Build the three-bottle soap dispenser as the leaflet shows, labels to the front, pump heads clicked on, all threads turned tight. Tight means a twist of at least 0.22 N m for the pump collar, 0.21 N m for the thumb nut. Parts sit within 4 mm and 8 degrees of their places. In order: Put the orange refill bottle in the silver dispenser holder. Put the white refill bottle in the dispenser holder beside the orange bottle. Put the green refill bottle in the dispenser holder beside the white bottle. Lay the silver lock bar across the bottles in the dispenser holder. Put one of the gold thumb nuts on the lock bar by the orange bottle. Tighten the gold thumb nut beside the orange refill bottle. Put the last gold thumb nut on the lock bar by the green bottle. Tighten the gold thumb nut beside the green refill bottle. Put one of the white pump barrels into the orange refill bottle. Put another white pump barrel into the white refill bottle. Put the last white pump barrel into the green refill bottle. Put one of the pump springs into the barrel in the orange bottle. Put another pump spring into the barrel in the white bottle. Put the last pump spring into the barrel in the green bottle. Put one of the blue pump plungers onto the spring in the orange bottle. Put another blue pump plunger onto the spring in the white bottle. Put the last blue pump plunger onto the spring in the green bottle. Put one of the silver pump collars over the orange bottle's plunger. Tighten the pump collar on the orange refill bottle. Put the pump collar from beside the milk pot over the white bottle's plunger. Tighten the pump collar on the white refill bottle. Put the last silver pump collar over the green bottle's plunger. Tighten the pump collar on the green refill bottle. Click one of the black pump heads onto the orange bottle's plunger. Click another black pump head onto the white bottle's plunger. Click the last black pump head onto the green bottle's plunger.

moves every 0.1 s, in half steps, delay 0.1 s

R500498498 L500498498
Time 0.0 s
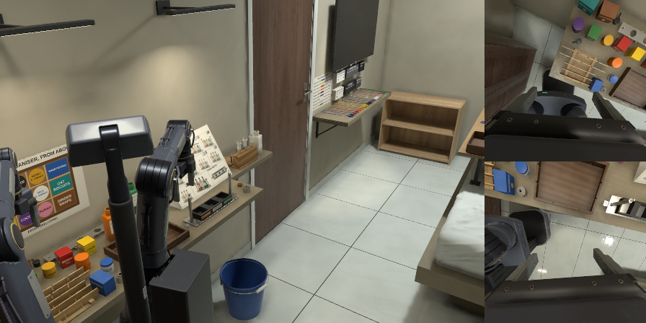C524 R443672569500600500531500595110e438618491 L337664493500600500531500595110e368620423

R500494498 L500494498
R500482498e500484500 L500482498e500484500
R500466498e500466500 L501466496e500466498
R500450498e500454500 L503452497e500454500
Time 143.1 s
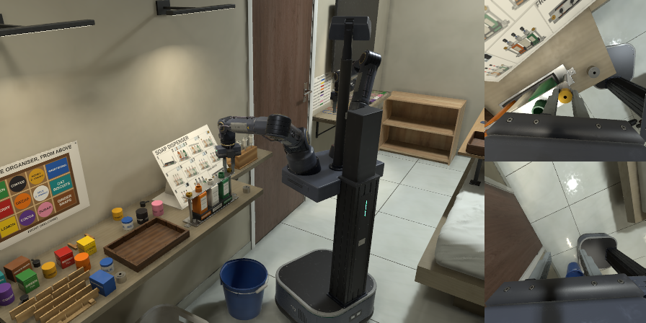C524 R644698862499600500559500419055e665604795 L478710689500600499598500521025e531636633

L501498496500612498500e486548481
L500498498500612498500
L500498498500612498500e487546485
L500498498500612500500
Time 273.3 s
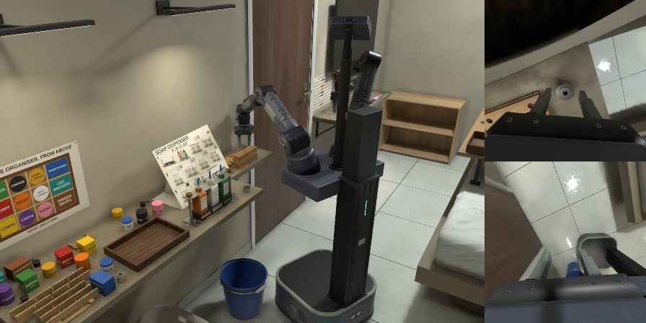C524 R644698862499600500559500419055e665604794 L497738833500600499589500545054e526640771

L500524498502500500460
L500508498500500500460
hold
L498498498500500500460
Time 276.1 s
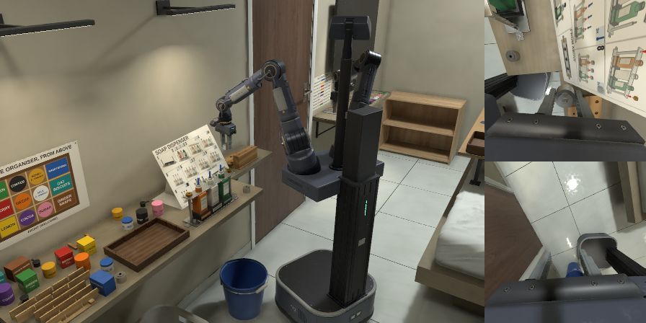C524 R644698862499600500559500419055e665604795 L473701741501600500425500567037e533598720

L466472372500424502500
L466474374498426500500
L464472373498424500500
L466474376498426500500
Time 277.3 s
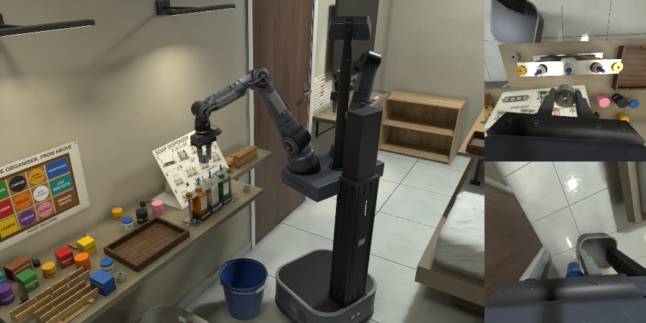C524 R644698862499600500559500419055e665604795 L452685664501600500438501422037e514605710

L474502396500440502500
L481526418498452502500
L491542455498474502500
L498540483
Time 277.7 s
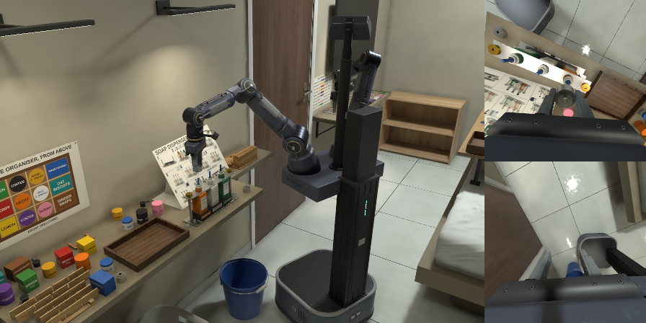C524 R644698862499600500559500419055e665604795 L446687645501600500472500404037e499617703

L503526497
L504510499500500500500
hold
hold
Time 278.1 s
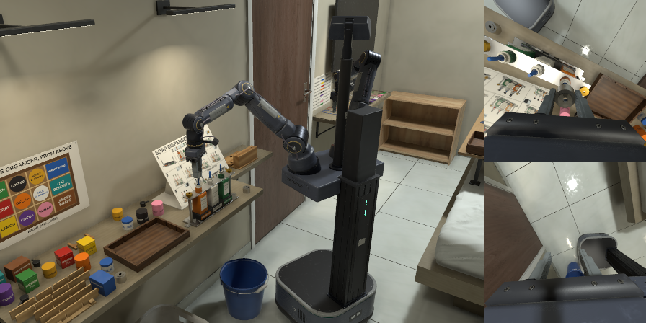C524 R644698862500600500559500419055e665604795 L446691644500600500474500404037e496619702

hold
hold
hold
L504498499
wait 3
L502500498
L500504498
L500508498
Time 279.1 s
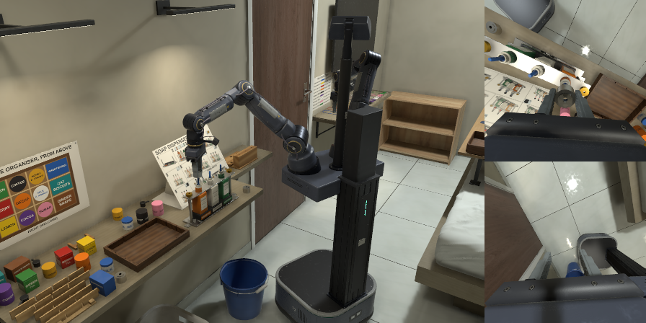C524 R644698862500600500559500419055e665604795 L447691644500600500474500404037e496619702

L500510498
L502512498
L504512499
L504510499
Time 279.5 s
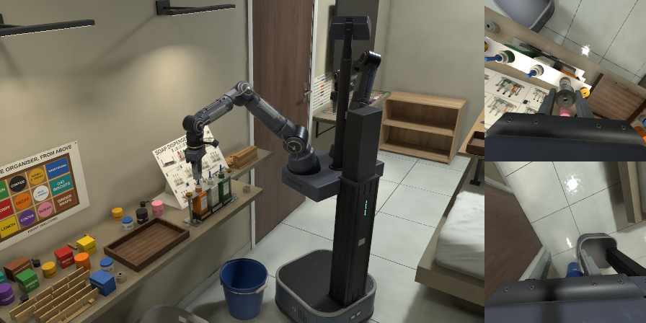C524 R644698862500600500559500419055e665604795 L446694644500600500474500404037e496620702

L502510498
L500510498
L500510498
L502510498
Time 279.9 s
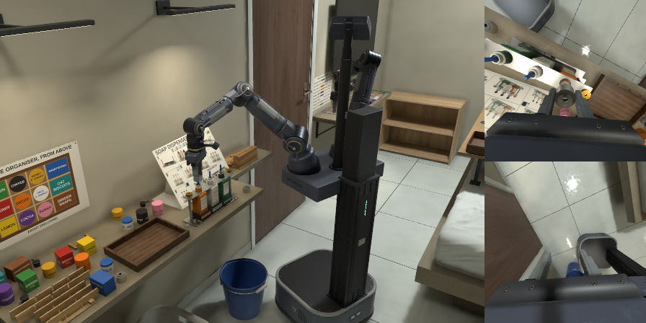C524 R644698862500600500559500419055e665604795 L446696644500600500474500404037e495620703

L502510498
L502512500
L502512500
L502510498
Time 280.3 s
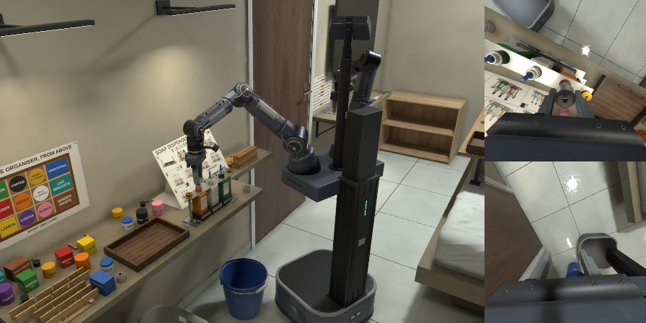C524 R644698862500600500559500419055e665604795 L446698644500600500474500404037e494621703

L502510498
L502510498
L502512498
L502510498
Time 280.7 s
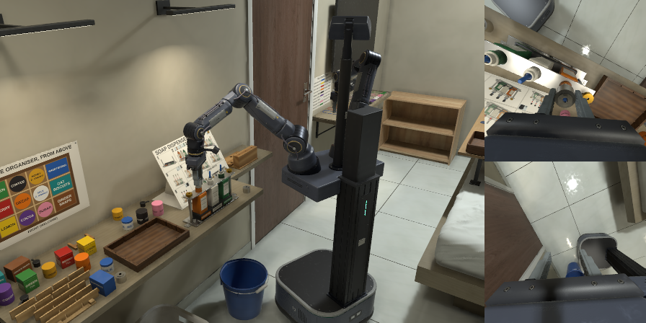C524 R644698862500600500559500419055e665604795 L446701644500600500474500404037e494622703

L502510498
L502510498
L503510497
L502510498
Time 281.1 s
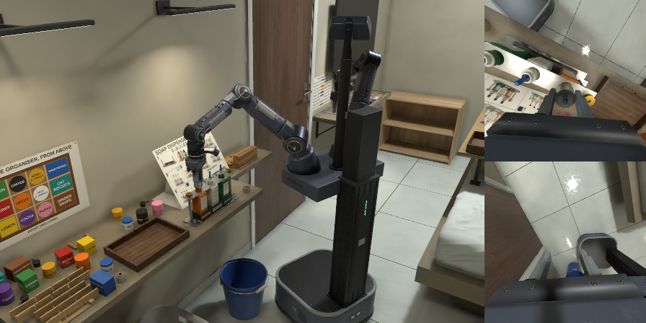C524 R644698862500600500559500419055e665604795 L446703644500600500474500404037e493623703

L502508498
hold
hold
L502500498500544500500e503496497
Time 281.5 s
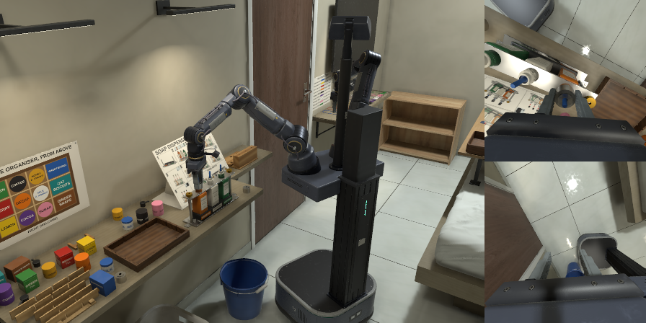C524 R644698862500600500559500419055e665604795 L446705644500600500474500404037e492624703

L502502498500588500500
L502502498500610500500
L502502498502612500500
L502502498502614500500
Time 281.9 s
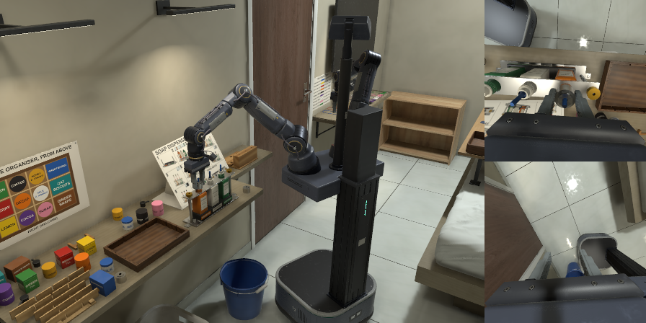C524 R644698862500600500559500419055e665604795 L446705644500600499432500427037e494621700

L502502500500614500500
L502502500500614500500
L502502500502614498500
L502502498502614498500
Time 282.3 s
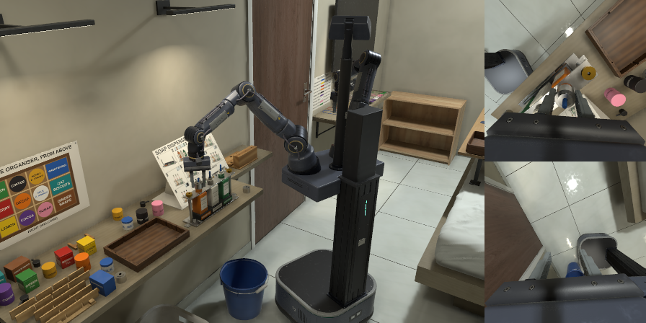C524 R644698862500600500559500419055e665604795 L446705644500600499400500498037e498618696

L504502499502612498500
L504502499500614498500e509494486
L504502499500612498500
L504502499500614498500
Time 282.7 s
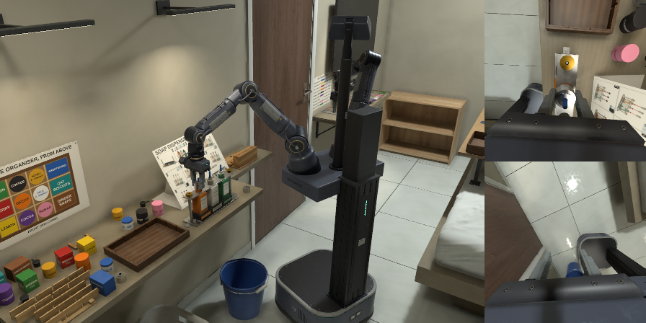C524 R644698862500600500559500419055e665604795 L446705644499600499428500570037e500616691

L504502499500612498500
L504502499500612498500
L504502499500610498500
L505502497500612498500
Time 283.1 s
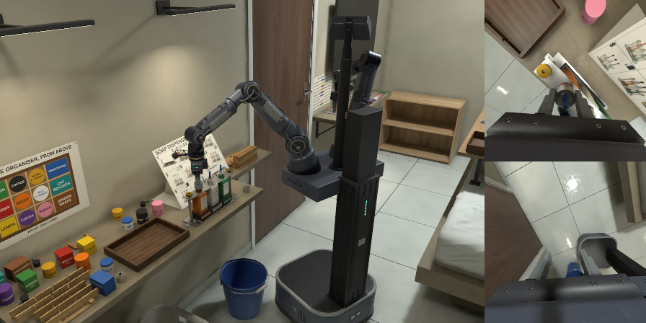C524 R644698862500600500559500419055e665604795 L446705644499600500499500600037e503614688

L505502497498614498500
L505502497498612498500
L505502497498612498500
L505502497500612498500
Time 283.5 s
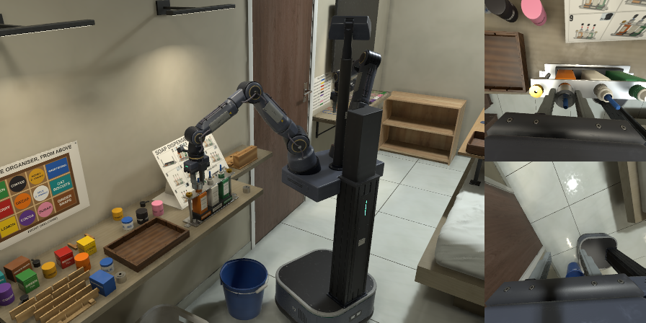C524 R644698862500600500559500419055e665604795 L446706644499600500571500570037e504614684

L505502497500612500500
L505502497498612500500
L503502497498606500500
L503502497500568500500
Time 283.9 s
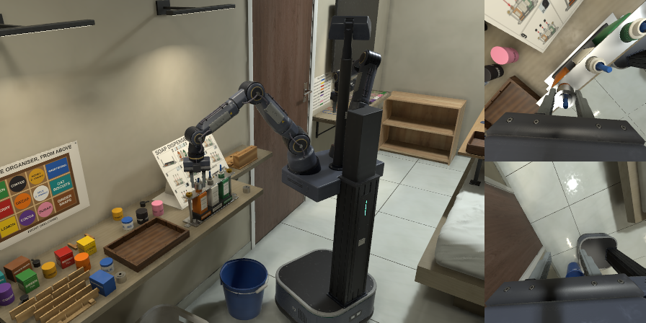C524 R644698862500600500559500419055e665604795 L446706644500600500600500499037e506613681

L503500497500528500500
L503500497
hold
L503500497498500500510
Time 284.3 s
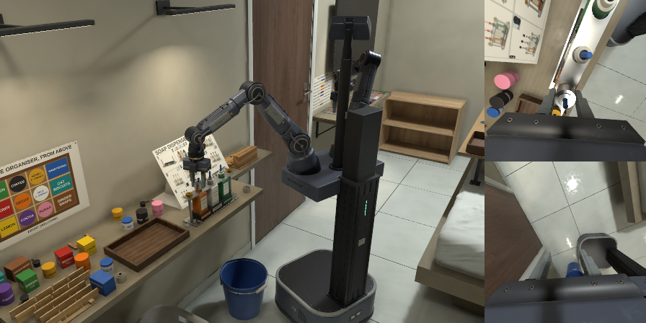C524 R644698862500600500559500419055e665604795 L446706644500600500595500468037e507613680

hold
hold
hold
hold
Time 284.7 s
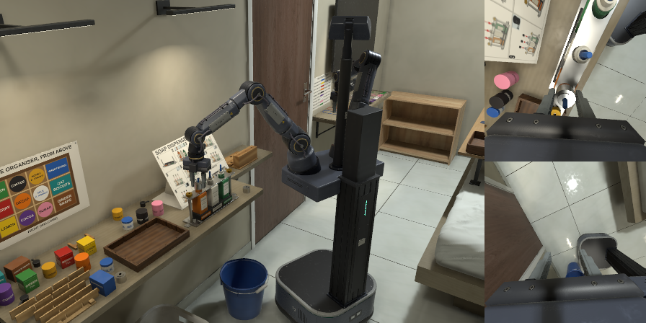C524 R644698862500600500559500419055e665604795 L446706644500600500595500468046e507613680

hold
L500500500500492500500
L500500500500454500500
L502498498500414500500
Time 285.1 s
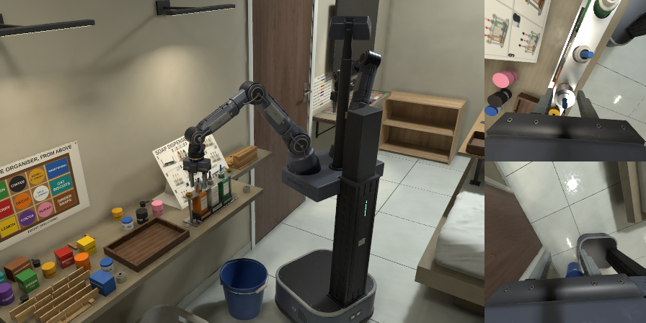C524 R644698862500600500559500419055e665604795 L446706644500600500596500473047e507613680

L502498498500392500500
L502498498500388500500
L502500500500388500500e488504520
L502500498500384500500
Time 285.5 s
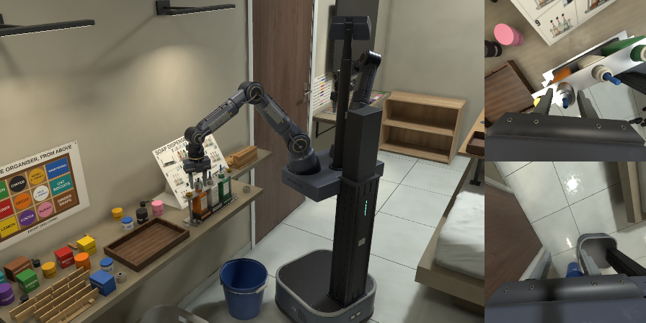C524 R644698862500600500559500419055e665604795 L446706644500600500589500546047e505613682

L502500500500386500500
L502498498500384500500
L502498500500386500500
L502498498500384500500
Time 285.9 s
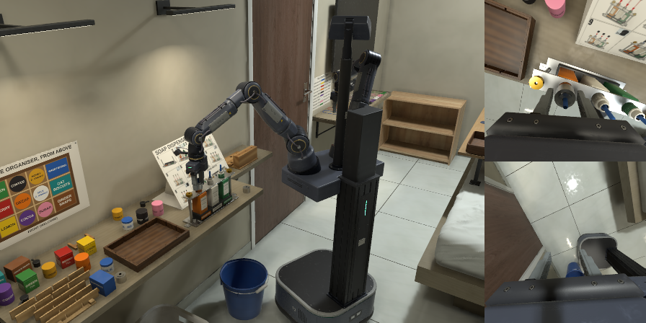C524 R644698862500600500559500419055e665604795 L446706644500600500528500596047e503614686

L502498498500386500500
L502498498500386500500
L502500498500388500500
L502500498500386500500
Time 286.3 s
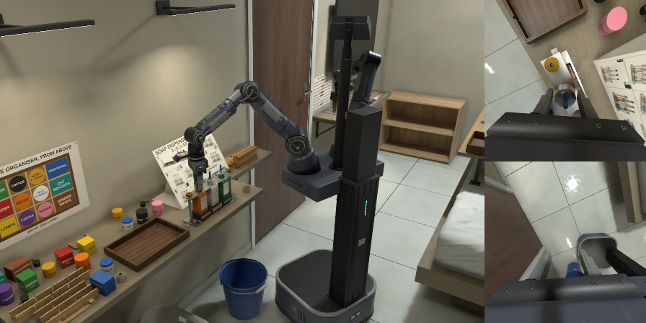C524 R644698862500600500559500419055e665604795 L446706644500600500450500587047e501615689

L502500498500386500500e484512525
L500498500500386500500
L500498500498386500500
L502498498498386500500
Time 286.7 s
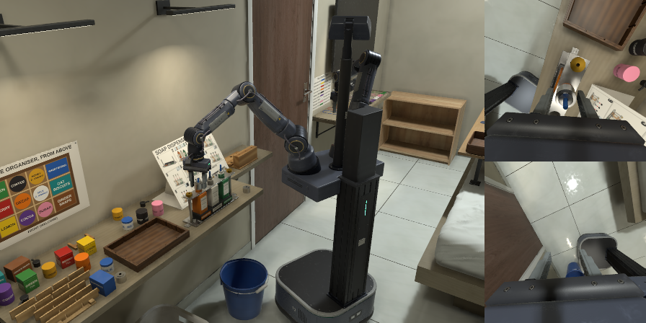C524 R644698862500600500559500419055e665604795 L446706644500600500403500524047e498617694

L502500498500388500500
L502500498500384502500
L502498498500388502500
L502498498500388500500
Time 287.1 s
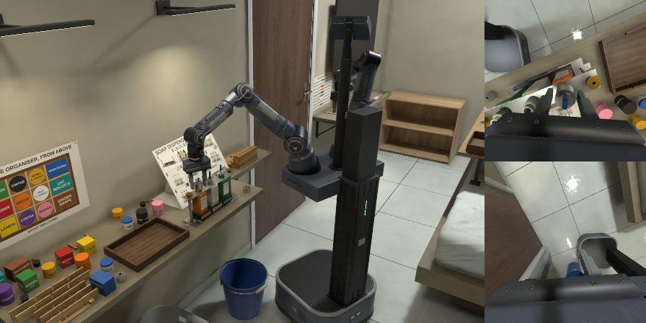C524 R644698862500600500559500419055e665604795 L446706644500600500416500446047e495620698

L502498498500388500500e480522524
L500500498500384500500
L502500498500388500500
L502500498500392500500
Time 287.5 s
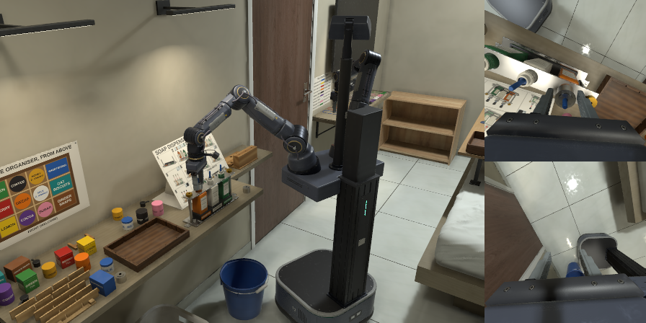C524 R644698862500600500559500419055e665604795 L446706644500600500479500402047e492624703

L502498498500430500500
L502498498500472502500
hold
L502500500500500500460
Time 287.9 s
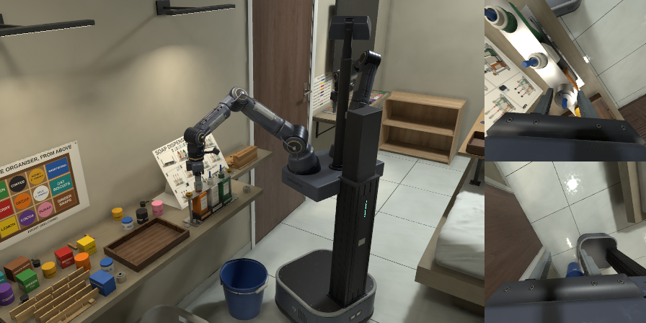C524 R644698862500600500559500419055e665604795 L446706644500600500521500402047e490627705

L500500500500502500460
L502500498500502500460
L502498498500500500460
L502498498500500500490
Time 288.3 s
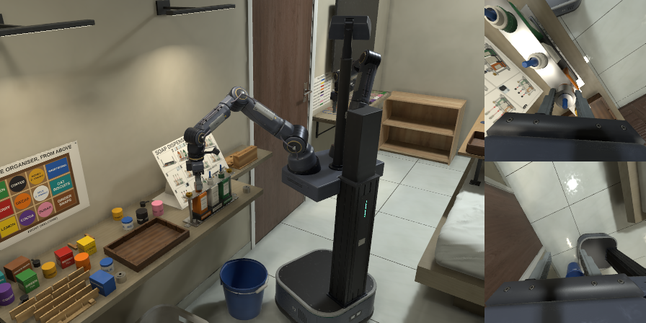C524 R644698862500600500559500419055e665604795 L446706644500600500520500402037e490627705

L502498498500500500490
L502498498500508500490
L502498498500544500500
L502498498500586500500
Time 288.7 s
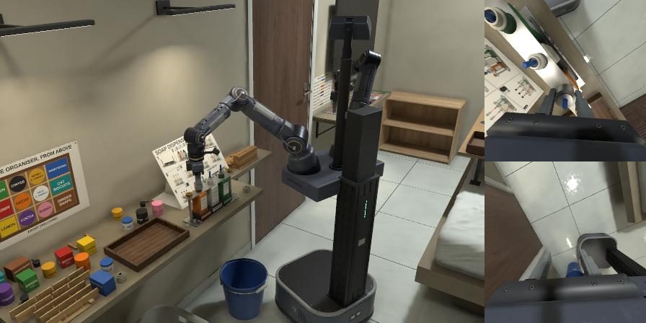C524 R644698862500600500559500419055e665604795 L446706644500600500516500401036e490626705

L503498497500608500500e514484485
L504498499500612500500
L504498499500612500500
L502498498500612500500
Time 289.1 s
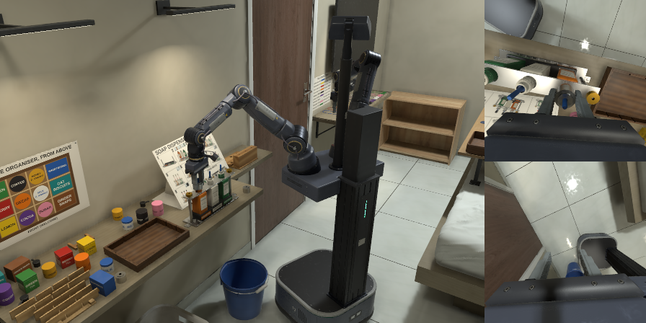C524 R644698862500600500559500419055e665604795 L446706644499600500444500417036e493623702

L502498498500612498500
L502498498500614498500
L504498499500614500500
L504498499500612500500
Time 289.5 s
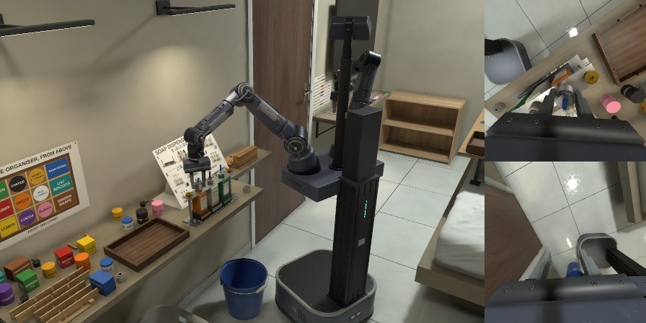C524 R644698862500600500559500419055e665604795 L446706644500600500402500482036e496619697

L504498499500614498500
L502498498500612498500
L502498498500612498500
L504498499500614500500
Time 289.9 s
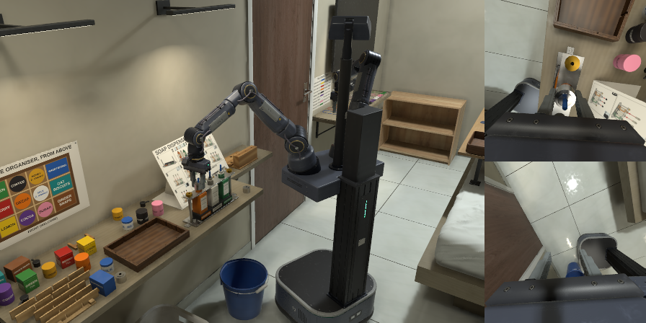C524 R644698862500600500559500419055e665604795 L446706644500600500418500557036e499617692

L504498499500616500500e509494488
L504498499500612500500
L504500499500610498500
L504500499500612498500
